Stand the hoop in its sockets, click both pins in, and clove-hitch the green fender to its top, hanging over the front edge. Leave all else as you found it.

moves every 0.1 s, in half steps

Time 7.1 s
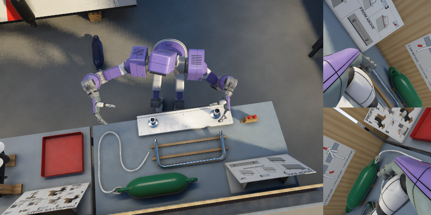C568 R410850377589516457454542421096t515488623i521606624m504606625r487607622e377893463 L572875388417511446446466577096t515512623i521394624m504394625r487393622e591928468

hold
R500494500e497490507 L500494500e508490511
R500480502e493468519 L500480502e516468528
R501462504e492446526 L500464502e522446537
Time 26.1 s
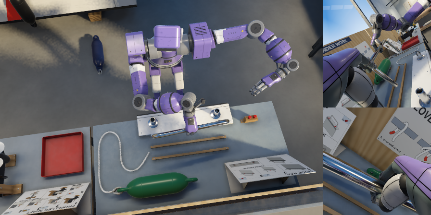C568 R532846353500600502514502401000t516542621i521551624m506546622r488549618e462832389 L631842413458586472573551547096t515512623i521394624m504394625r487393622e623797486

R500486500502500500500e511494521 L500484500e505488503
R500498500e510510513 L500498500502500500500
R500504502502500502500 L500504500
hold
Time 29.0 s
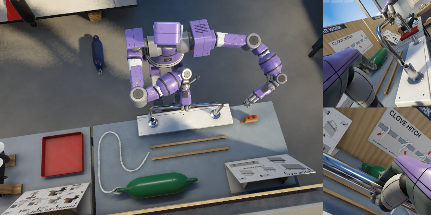C568 R526853388501597476503476403000t516541622i521551624m507545622r489548617e458811388 L630878410459586471570550550096t515512623i521394624m504394625r487393622e624822482

R503502518499496490500e498486500
R505504517499496492500e500488500
R504504514499496494500e500488500
R501504510499496494500e498488500
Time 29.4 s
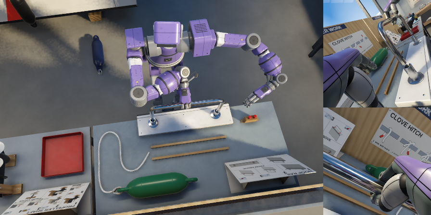C568 R527855391508596475505474403000t516541622i521551624m507544622r489547617e458808389 L630878410459586471570550550096t515512623i521394624m504394625r487393622e624822482

R501504506e500492500
Re500496500
hold
hold
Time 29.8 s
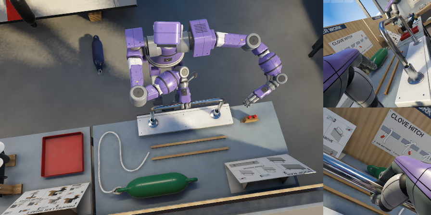C568 R528856392511596475506474404000t516541622i521551624m507544622r489547617e458808388 L630878410459586471570550550096t515512623i521394624m504394625r487393622e624822482

hold
hold
R494496499e494490499
R490498500e492482499
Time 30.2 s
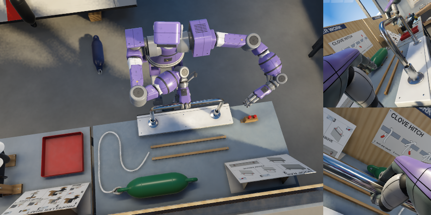C568 R527856392510596475505474404000t516541622i521551624m507544622r489547617e458807388 L630878410459586471570550550096t515512623i521394624m504394625r487393622e624822482

R492504499e494482501
R496508501e500486502
R498510500e502494502
R500510502e502502500
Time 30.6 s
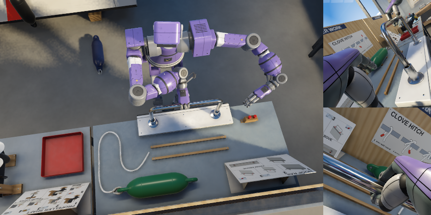C568 R526858392510596475505474404000t516541622i521551624m507544622r489547617e457805389 L630878410459586471570550550096t515512623i521394624m504394625r487393622e624822482

R500504502e502502500
hold
hold
hold
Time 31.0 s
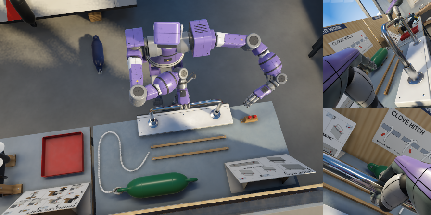C568 R526859392511596475505474404000t516541622i521551624m507544622r489547617e458806388 L630878410459586471570550550096t515512623i521394624m504394625r487393622e624822482

R500506500
R500516500t500529485r500497498
R500524500
R500526500
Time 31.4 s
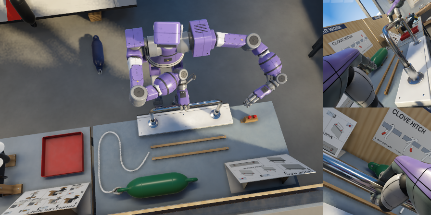C568 R526862392511596475506474404000t516541622i521551624m507544622r488547617e458808388 L630878410459586471570550550096t515512623i521394624m504394625r487393622e624822482

R498532502e504516501
R498534502e506516501
R500538502e506520501
R500538502e504522499
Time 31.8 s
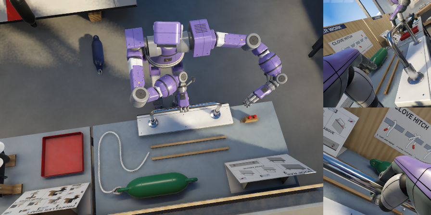C568 R526871392510596475506474404000t516541622i521551624m507544622r488547617e459812388 L630878410459586471570550550096t515512623i521394624m504394625r487393622e624822482

R500518500e502512502
Re500504500
hold
hold
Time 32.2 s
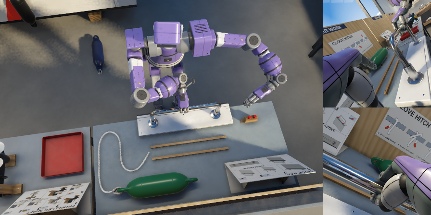C568 R526874392511596475506474404000t516541622i521551624m507544622r488547617e459814389 L630878410459586471570550550096t515512623i521394624m504394625r487393622e624822482

hold
Li499500500m500507500r500502500
Li497500500m500533494r500520501
Li495500500m501556473r501552487
Li495500500m502552457r502563457
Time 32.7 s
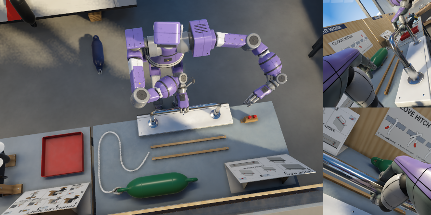C568 R526874392511596475506474404000t516541622i521551624m507544622r488547617e459814389 L630878410459586471570550550086t515512623i518394624m504427618r488416622e624822482

Lm502529460r502544447
Lm501509477r502516459
Rt500528485 Lm501503491r501502485
Rm498497498r501497498 Lm500501494r500500495
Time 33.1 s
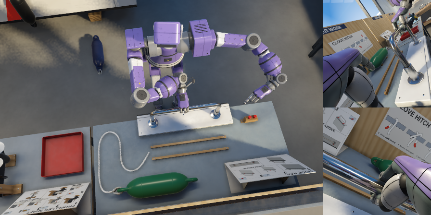C568 R526874392511596475506474404000t516541622i521551624m507544622r488547617e459814389 L630878410459586471570550550072t515512623i515395624m506457578r490460569e624822482

R500500500t500522489i498482491m498498498 L500500500500498498500t500498501i500508502m500500496r500499497
Rt500507496i499493497m499501500r500499500 L499504496501492494500t500493502i500513502
Rt502497500i501501500m501503501r500501500 L499508490502488488500t500488501i500516501
R498496502t502497500i501502500m501504501r499502500 L498510486502484484500t500487501i500512500
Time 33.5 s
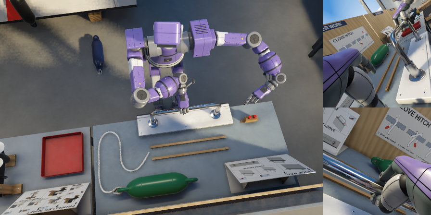C568 R526874392511596475505474404000t516539621i521551624m505545621r488547617e459814389 L630879409464588470570547554060t515507624i515407626m506457574r490459566e624818484

Rt501497500i501503500m501504501r500502500 L500510486501482482500t500490500i500511500
Rt500499500i500502500m501503501r500502500 L500510488504482483500i500512500
Rt500496501i500508501m501509502r500507501 L500510486504484483500t500497498i500512500
Rt499487502i499514501m501517503r499517503 L500510486502484484500t500492499i500511500
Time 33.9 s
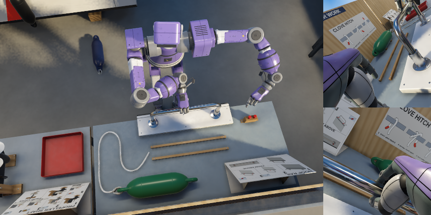C568 R526874392511596475505474404003t516534622i522555625m506550623r488552618e459814389 L631882406479593468568537563042t515496625i515422626m506457574r490459566e624807484

Rt499478502i499518501m499517502r499526503 L498510486502482484500t500489500i500505500
Rt499480501i499518500m498518501r500520502 L498510486502482484500t500488500i500504500
Rt500489500i500512500m498516500r500513501 L500510484502482484500t500489500
Rt500499500m499511500 L500510484504482483500t500498500i500505499
